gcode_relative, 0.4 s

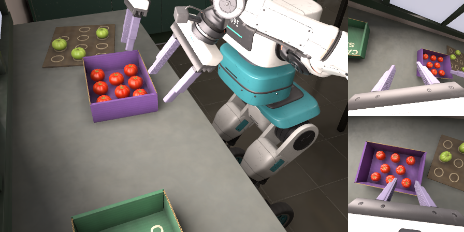R 457 -182 136, 32 5 -95, -6 -100 -7, 62. L 481 222 224, 46 -32 -83, 10 -91 41, 75. Base. Camera 714 852 673, -30 -71 -63, -92 39 0

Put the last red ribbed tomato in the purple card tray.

T1 G91 G1 X1.7 Y0.2 Z8.3 A0.8 B-4.3 C-0.1 S100.2
